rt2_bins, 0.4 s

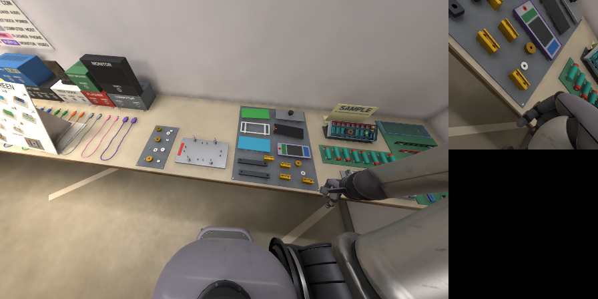R 260 -343 73, -43 0 -90, 88 -25 -41, 18, tips 13 18 104, 13 60 105, 5 37 63, -8 34 56. Base. Head 2 58. Camera 119 1 599, 53 2 -85, 4 -100 0

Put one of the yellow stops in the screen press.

0 164 130 129 124 83 136 198 128 128 128 128 128 128 128 128 128 128 128 128 128 128 128 128 128
